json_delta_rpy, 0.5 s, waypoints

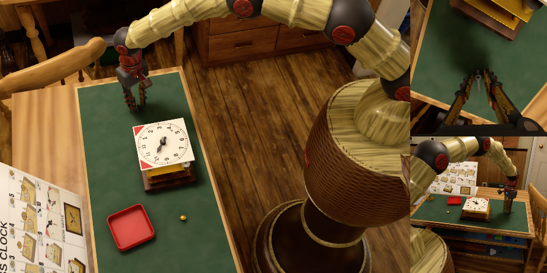R 749 -227 50, 0 1 -100, 73 68 0, 30. Base. Camera 556 718 1220, -3 -57 -82, -100 1 3

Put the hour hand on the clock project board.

{"arm": {"position": {"x": -47.6, "y": 98.7, "z": 99.6}, "rotation": {"roll": 0.0, "pitch": 0.0, "yaw": -34.2}}, "base": {"forward": 0.0, "left": -0.1, "turn_left": 0.0}}
